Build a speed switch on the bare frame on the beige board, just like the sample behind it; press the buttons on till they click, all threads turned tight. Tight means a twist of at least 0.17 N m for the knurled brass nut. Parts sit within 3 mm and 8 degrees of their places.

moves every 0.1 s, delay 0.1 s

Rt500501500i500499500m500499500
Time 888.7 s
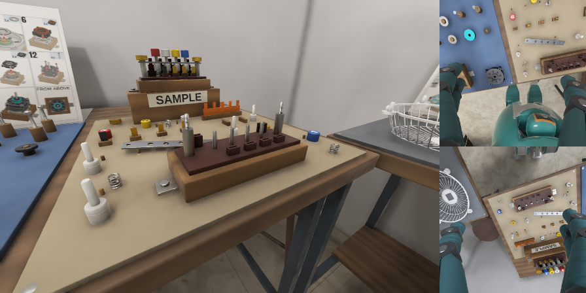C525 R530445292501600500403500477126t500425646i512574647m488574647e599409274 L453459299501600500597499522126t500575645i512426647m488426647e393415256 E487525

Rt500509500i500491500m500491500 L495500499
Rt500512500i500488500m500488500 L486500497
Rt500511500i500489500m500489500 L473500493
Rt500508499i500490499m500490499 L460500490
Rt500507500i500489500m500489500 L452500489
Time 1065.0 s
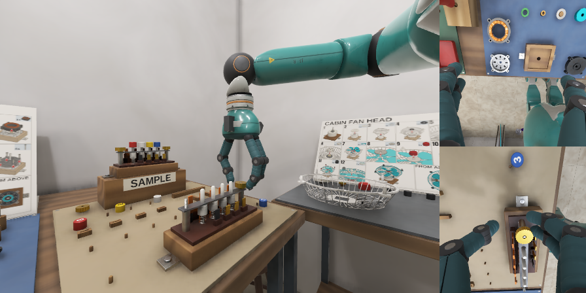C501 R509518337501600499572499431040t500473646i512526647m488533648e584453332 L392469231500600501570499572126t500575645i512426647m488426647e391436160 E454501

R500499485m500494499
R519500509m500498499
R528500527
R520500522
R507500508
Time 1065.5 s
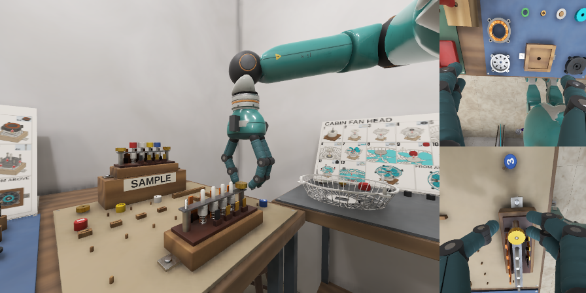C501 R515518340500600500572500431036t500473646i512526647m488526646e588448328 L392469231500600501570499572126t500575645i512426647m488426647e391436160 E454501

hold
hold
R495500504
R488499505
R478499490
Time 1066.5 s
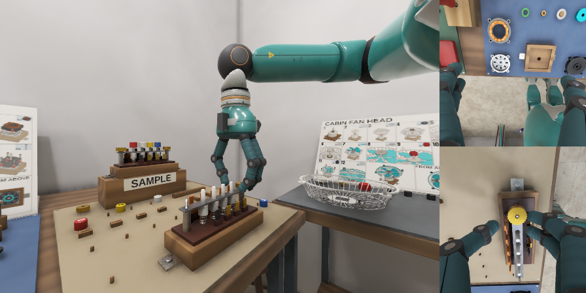C501 R510518334500600500572500431036t500473646i512526647m488526647e585452332 L392470231500600501570499572126t500575645i512426647m488426647e391436161 E454501

R515500527
R496500514
R479500490
R473500472
R482499471
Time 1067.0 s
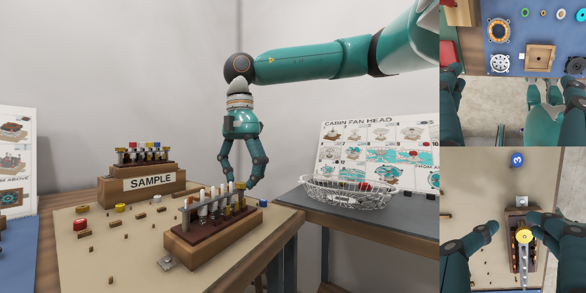C501 R509518337501600499572499431040t500473646i512526647m488533648e584453332 L392469231500600501570499572126t500575645i512426647m488426647e391436160 E454501

R500500485m500494499
R518500509m500498500
R527500528
R516500527
R496500513m500501500
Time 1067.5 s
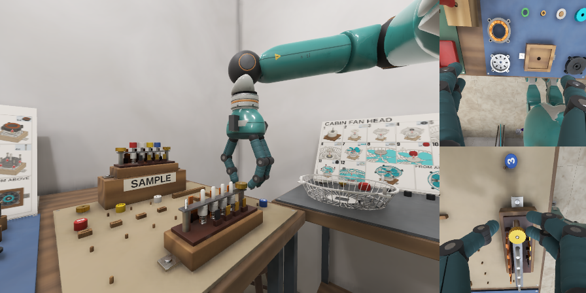C501 R514518341500600500572500431036t500473646i512526647m488525647e587449329 L392469231500600501570499572126t500575645i512426647m488426647e391436161 E454501

R479500489
R473500472e478526521
R482499472m500494499
R500499485m500494499
R519500509m500498500
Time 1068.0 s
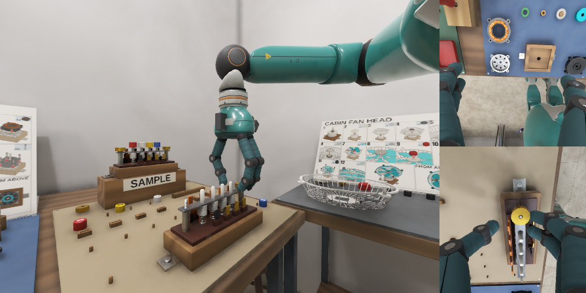C501 R507518332500600500572500431038t500473646i512528647m488527647e581456335 L392470231500600501570499572126t500575645i512426647m488426647e391436160 E454501

R528500528
R515500527
R495500513
R478501490
R473500472
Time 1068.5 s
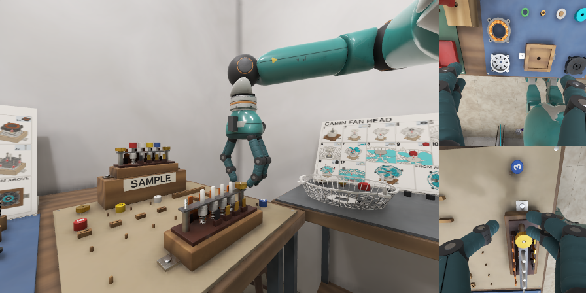C501 R512518341501600499572499431037t500473646i512526647m488528647e586450330 L392470231500600501570499572126t500575645i512426647m488426647e391436160 E454501

R483499472
R501499485m500494499
R518500509m500498500
R527500527
R515500526
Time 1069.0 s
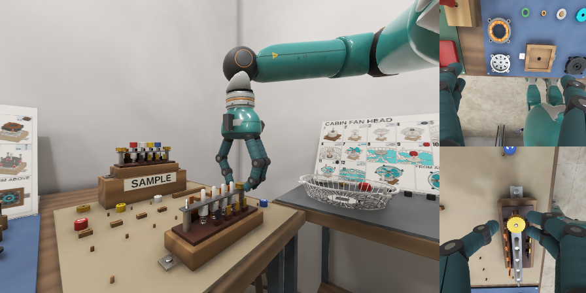C501 R514518338500600500572500431036t500473646i512526647m488526647e587449330 L392469231500600501570499572126t500575645i512426647m488426647e391436160 E454501

R496500513
R479500490
R473499472
R482499472
R500500485m500495499
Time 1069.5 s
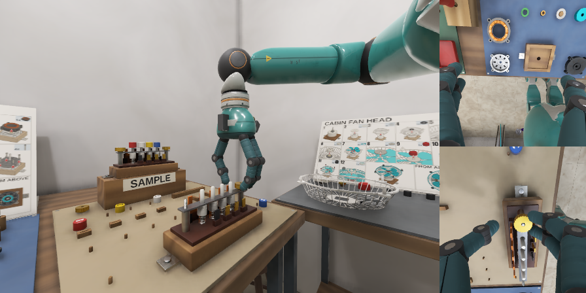C501 R507518333501600500572499431039t500473646i512530647m488527647e581457335 L392469231500600501570499572126t500575645i512426647m488426647e391436160 E454501

R518500509
R527500528
R516500527
R496500513
R479500490
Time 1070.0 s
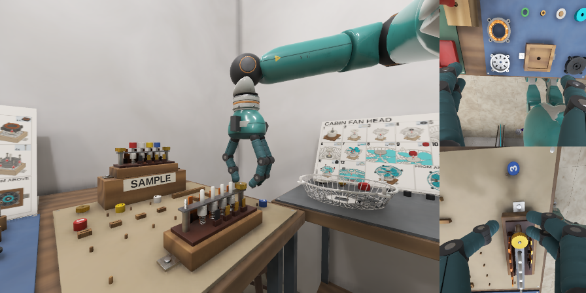C501 R514518341500600500572500431036t500473646i512526647m488526647e587448329 L392469231500600501570499572126t500575645i512426647m488426647e391436161 E454501

R473500472e479527521
R482499472
R500499485
R519500509
R528500527
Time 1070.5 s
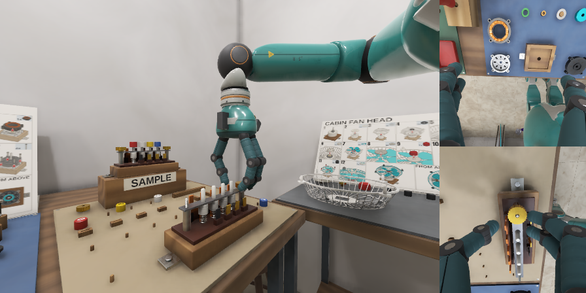C501 R509518333500600500572500431036t500473646i512527647m488526647e582455335 L392469231500600501570499572126t500575645i512426647m488426647e391436161 E454501

R521500523
hold
R500500501
hold
R499500501
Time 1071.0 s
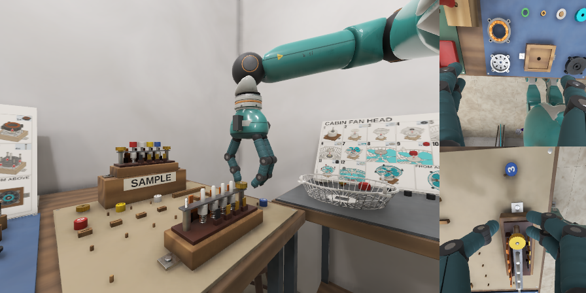C501 R515518340500600500572500431036t500473646i512526647m488526647e588447328 L392469231500600501570499572126t500575645i512426647m488426647e391436161 E454501

R495500504
R488500504
R478500489
R473500472
R482499472
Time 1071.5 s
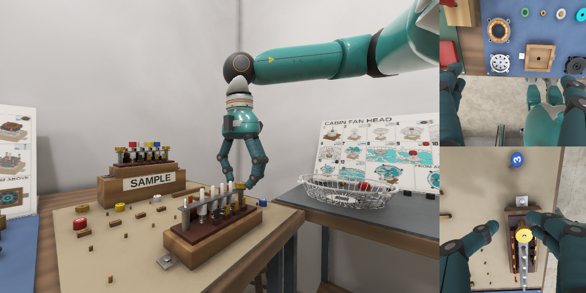C501 R509518337501600499572499431040t500473646i512526647m488533648e584453332 L392469231500600501570499572126t500575645i512426647m488426647e391436160 E454501

R501499485
R519500510
R527500528
R516500527
R496500513
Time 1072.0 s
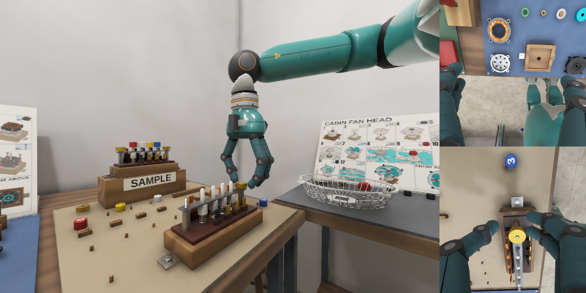C501 R514518340500600500572500430036t500473646i512526647m488526647e586449330 L392469231500600501570499572126t500575645i512426647m488426647e391436161 E454501

R479501490
R473500472
R482499472
R500499485m500494499
R519500509m500499499
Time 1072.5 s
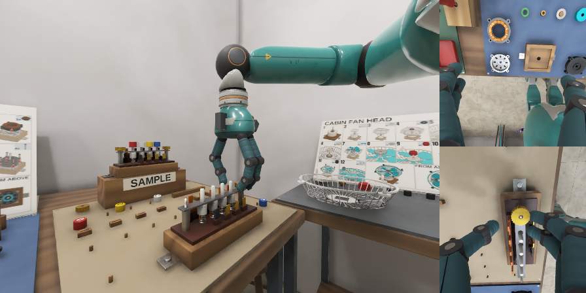C501 R507518332500600500572500431038t500473646i512528647m488526647e581457336 L392469231500600501570499572126t500575645i512426647m488426647e391436161 E454501

R527500527
R515500527m500501500
R496500513
R479500490
R473500472e478529522
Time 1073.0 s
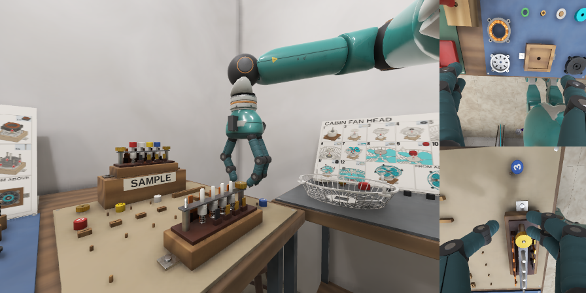C501 R512518341501600500572499431037t500473646i512526647m488527647e586450330 L392469231500600501570499572126t500575645i512426647m488426647e391436161 E454501

R482499472m500494499
R500499484m500494499
R519500509m500498500
R527500528
R515500527
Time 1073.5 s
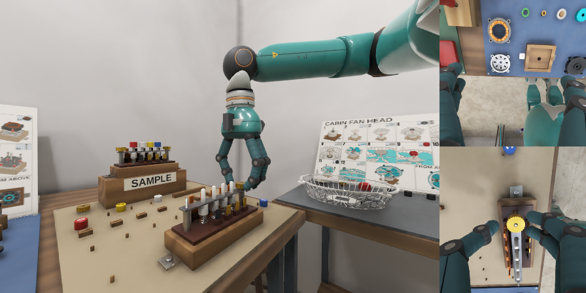C501 R513518338500600500572500431036t500473646i512526647m488526647e587449330 L392469231500600501570499572126t500575645i512426647m488426647e391436161 E454501

R496500513
R479500490
R473500472
R482499472
R500499485m500494499
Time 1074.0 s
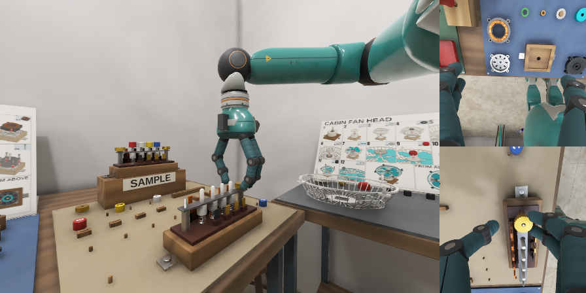C501 R507518334501600499573499431040t500473646i512530647m488529647e582456335 L392469231500600501570499572126t500575645i512426647m488426647e391436160 E454501

R519500509m500498499
R527500527
R515500527
R496500513
R479501490
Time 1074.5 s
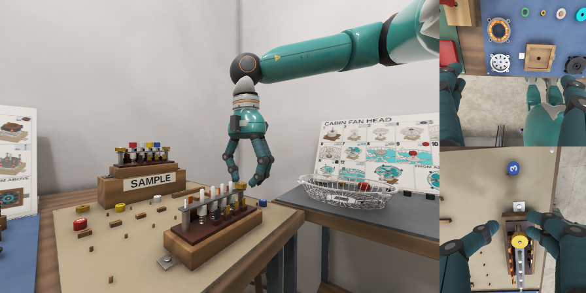C501 R514518341500600500572500431036t500473646i512526647m488525646e587448329 L392469231500600501570499572126t500575645i512426647m488426647e391436161 E454501

R473500472
R482499472
R500499485
R519499509
R527500525
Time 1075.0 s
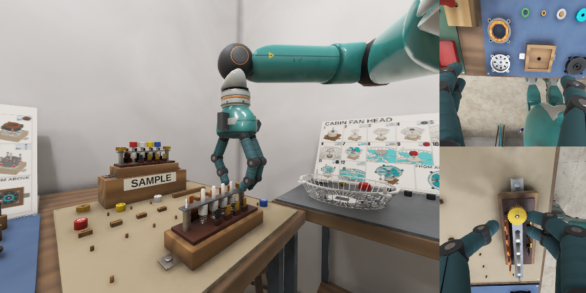C501 R510518334500600500572500431036t500473646i512526647m488526646e585453332 L392469231500600501570499572126t500575645i512426647m488426647e391436161 E454501

R513500513
R494500491500497500500
R488500485500479500500
R492500490500463500500
R497500496500471500500
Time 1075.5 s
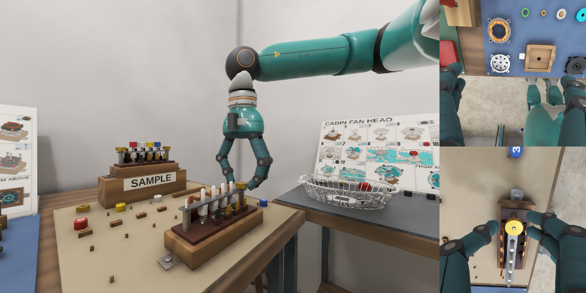C501 R511518334500600500585500447036t500473646i512526647m488526646e586451331 L392469231500600501570499572126t500575645i512426647m488426647e391436160 E454501

hold
R500500500
hold
Rt500505500i500496500m500497500
Ri500495500m500496500
Rt500505500i500495500
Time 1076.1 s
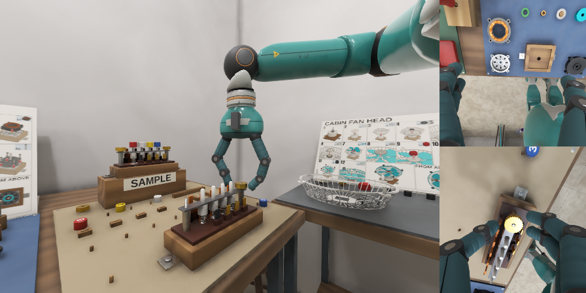C501 R511518333500600500593500462035t500473646i512525647m488526646e585453332 L392469231500600501570499572126t500575645i512426647m488426647e391436161 E454501

Rt500505500i500495500m500496501
Rt500505500i500495500m500496501
Rt500505500i500495500m500496500
Rt500505500i500495500m500494500
Rt500501500i500495500m500494500
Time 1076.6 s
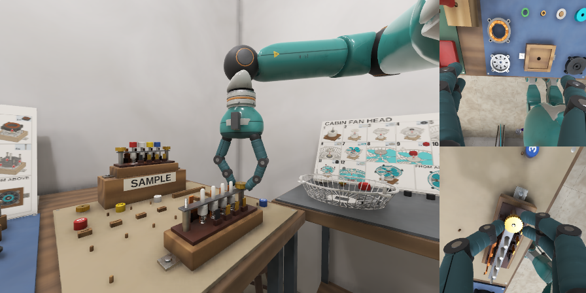C501 R511518333500600500593500462021t500481646i512518647m488520647e585453332 L392469231500600501570499572126t500575645i512426647m488426647e391436161 E454501

Ri500499500m500495500
Rt500502499i500499499m500499499
Rt500511496i500493497m500494497
Rt500519492i500487495m500488495
R500500500500501500500
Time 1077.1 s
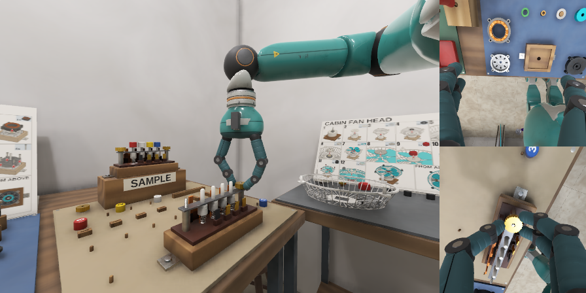C501 R511518333500600500593500462016t500483646i512516646m488516646e585453332 L392469231500600501570499572126t500575645i512426647m488426647e391436161 E454501

R500500500500508500500
R500500500501515500500
R501500500500518500500
R501500500500519500500t500517493i500487495m500488496
R501500501500519500500t500519492i500485495m500487495
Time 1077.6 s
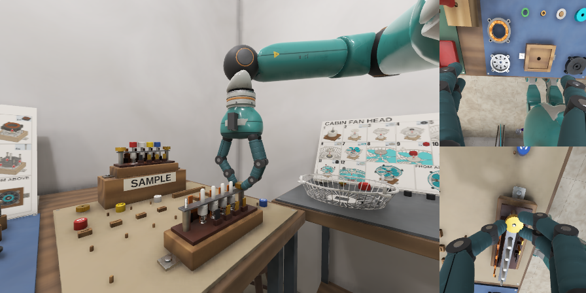C501 R511518334500600500584500446014t500484645i512515646m488515646e585453332 L392469231500600501570499572126t500575645i512426647m488426647e391436161 E454501

R501500500500518500500t500521490i500484493m500485494
R501500500500514500500t500522489i500483493m500484493
R501500500500510500500
R501500500500507500500m500485494
R501500500500506500500
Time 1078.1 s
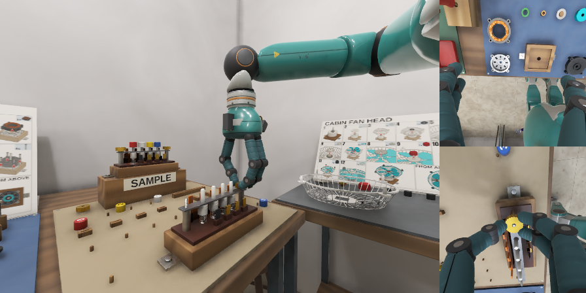C501 R511518334500600500565500424013t500484645i512515646m488514646e585453332 L392469231500600501570499572126t500575645i512426647m488426647e391436161 E454501

R501500500500507500500
R501500500500507500500
R501500500500506500500
R501500500500506500500
R501500500500507500500
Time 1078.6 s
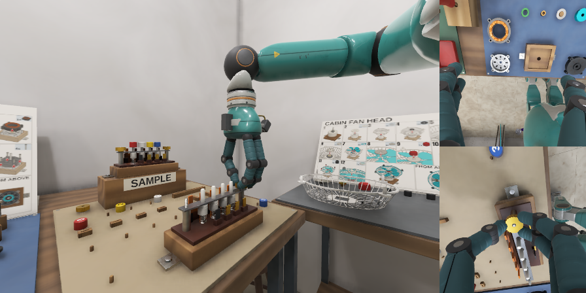C501 R511518334500600500557500418013t500484645i512515646m488514646e585453332 L392469231500600501570499572126t500575645i512426647m488426647e391436161 E454501

R501500500500507500500
R501500500500507500500
R501500500500507500500
R501500500500507500500
R500500500500506500500
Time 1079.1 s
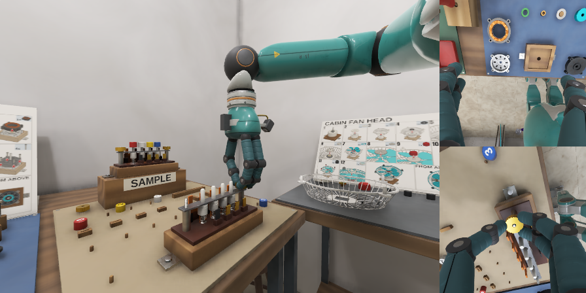C501 R511518334500600500547500412014t500484645i512514646m488515646e585452332 L392469231500600501570499572126t500575645i512426647m488426647e391436160 E454501

R500500499500506500500
R500500499500507500500
R500500499500507500500
R499500499500507500500t500522490i500486494m500483493
R499500499500511500500
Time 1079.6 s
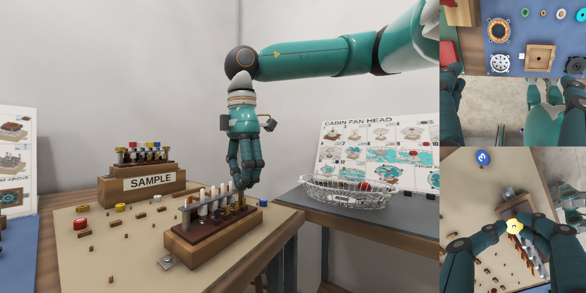C501 R511518334500600500536500407013t500484645i512513646m488515646e585452332 L392469231500600501570499572126t500575645i512426647m488426647e391436160 E454501

R499500499500515501500
R499500499500511501500
hold
hold
R500500500500500500500
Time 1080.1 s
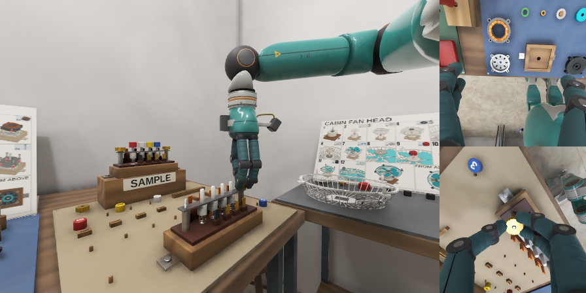C501 R511518334500600500520500402013t500484645i512512646m488516646e585452331 L392469231500600501570499572126t500575645i512426647m488426647e391436160 E454501

hold
Ri500488495m500481492
hold
R500500500
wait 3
R500500500500499500500t500520490i500489495
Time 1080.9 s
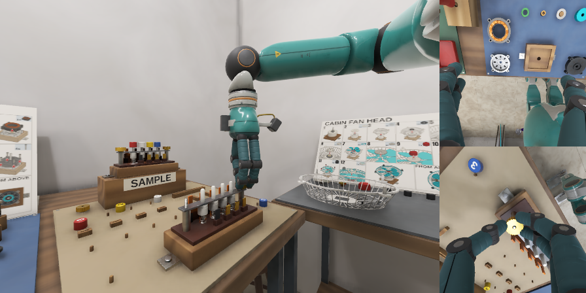C501 R512518334500600500521500402013t500484645i512512646m488516646e586451331 L392469231500600501570499572126t500575645i512426647m488426647e391436161 E454501

R499500499500493500500t500510496i500495498m500491497
R498500499500487500500t500499500i500501500m500500501
R498500499500490500500t500498500i500501500m500502500
Rt500498500i500502500m500503500
Rt500497500i500503500m500504500
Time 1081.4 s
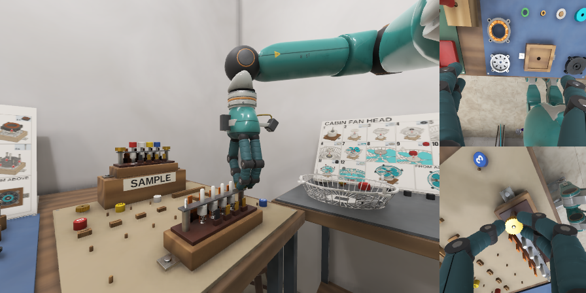C501 R511518334500600500533500406017t500482645i512514646m488518647e585452331 L392469231500600501570499572126t500575645i512426647m488426647e391436161 E454501

R499500500500497500500i500503500m500504500
R499500500500484500500i500503500m500502500
R499500500500471500500
R499500500500464500500
R500500500500463500500i500502500
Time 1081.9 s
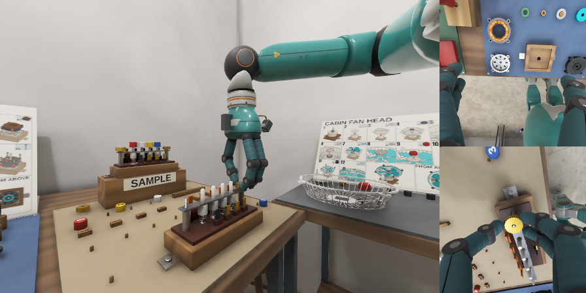C501 R511518334500600500565500424023t500479645i512518646m488521647e585453332 L392469231500600501570499572126t500575645i512426647m488426647e391436161 E454501

R500500499500462500500
R500500499500465500500i500502500
R500500500500478500500t500499500
Ri500502500
hold
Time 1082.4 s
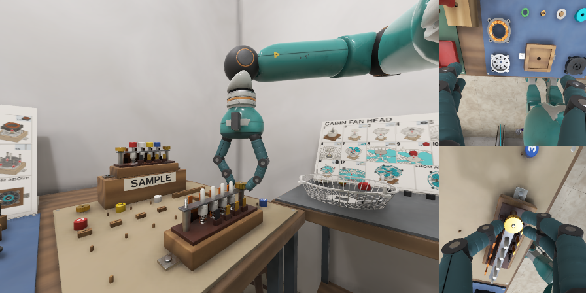C501 R511518334500600500593500462025t500479645i512520646m488521647e585453332 L392469231500600501570499572126t500575645i512426647m488426647e391436161 E454501

hold
Rt500504500i500497501m500495500
Rt500505500
Rt500505500i500496500m500495500
Rt500501500i500494500m500494500
Rt500499500i500494500m500499500
